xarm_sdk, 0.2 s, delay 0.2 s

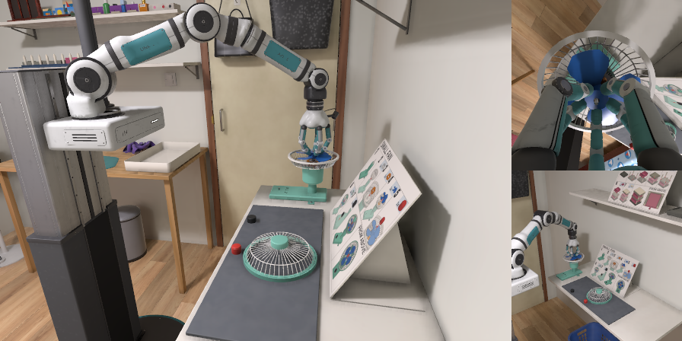R 698 281 1084, 0 0 -100, -25 -97 0, 28, tips 0 -21 146, 21 -7 146, 13 18 146, -14 19 146, -22 -8 146. Base. Camera 683 -852 1405, -17 93 -33, 99 16 -3
arm.set_servo_cartesian([697.7, 281.1, 1084.1, -179.9, -0.1, -14.4])
arm.set_gripper_position(153)
arm.move_thumb(0.0, -21.5, 145.8)
arm.move_index(21.4, -7.2, 146.5)
arm.move_middle(13.1, 17.8, 146.4)
arm.move_ring(-13.7, 18.6, 145.6)
arm.move_little(-22.2, -8.0, 146.0)
base.move(0.0, 0.0, 0.0)

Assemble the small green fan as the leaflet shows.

arm.set_servo_cartesian([697.0, 281.1, 1076.0, -179.9, -0.1, -14.5])
arm.set_gripper_position(74)
arm.move_thumb(0.0, -12.1, 141.0)
arm.move_index(6.3, -2.4, 138.5)
arm.move_middle(4.3, 6.8, 140.0)
arm.move_ring(-4.0, 8.7, 139.6)
arm.move_little(-7.4, -5.5, 139.0)
